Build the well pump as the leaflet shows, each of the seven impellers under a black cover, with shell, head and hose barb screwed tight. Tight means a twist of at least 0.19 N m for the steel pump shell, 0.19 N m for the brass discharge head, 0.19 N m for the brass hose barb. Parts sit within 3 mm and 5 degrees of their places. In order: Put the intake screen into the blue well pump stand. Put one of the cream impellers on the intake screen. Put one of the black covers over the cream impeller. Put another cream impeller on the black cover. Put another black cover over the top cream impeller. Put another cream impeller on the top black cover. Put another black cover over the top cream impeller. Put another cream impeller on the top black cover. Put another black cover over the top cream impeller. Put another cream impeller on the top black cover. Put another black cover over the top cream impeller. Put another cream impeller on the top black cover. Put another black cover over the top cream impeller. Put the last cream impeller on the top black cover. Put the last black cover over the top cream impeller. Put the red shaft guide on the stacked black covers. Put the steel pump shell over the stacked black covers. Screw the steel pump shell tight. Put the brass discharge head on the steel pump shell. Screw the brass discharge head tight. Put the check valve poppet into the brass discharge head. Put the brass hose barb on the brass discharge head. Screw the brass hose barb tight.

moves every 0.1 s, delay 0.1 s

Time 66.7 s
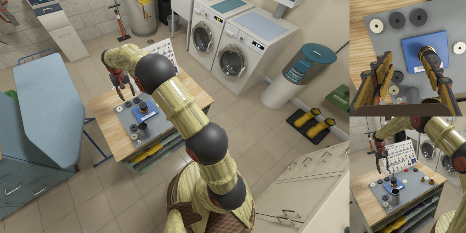C560 R424683395501600500592499540057e489568322

R459530503500511501500
R462535502501510501500
R465538503501510501500
R469542501501510501500
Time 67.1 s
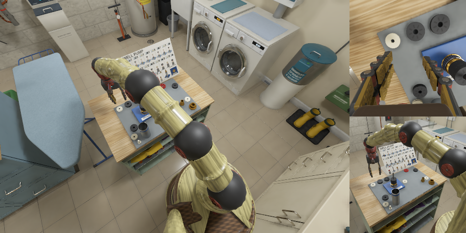C560 R407697397501600500597499526057e477585327

R475543501501510502500
R485540500501510502500
R493531500501510501500
R498518499
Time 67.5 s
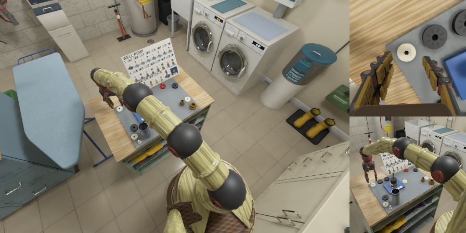C560 R398714398501600500599499511057e469603329

R501508499500502501500
hold
hold
hold
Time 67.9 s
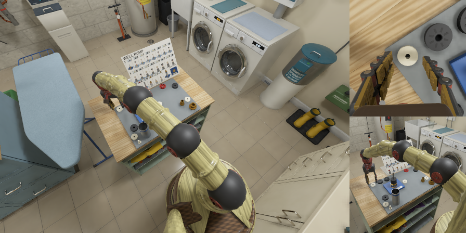C560 R397718398500600500600500508057e468608330

R501503499
R501508500
R502513500
R502514500
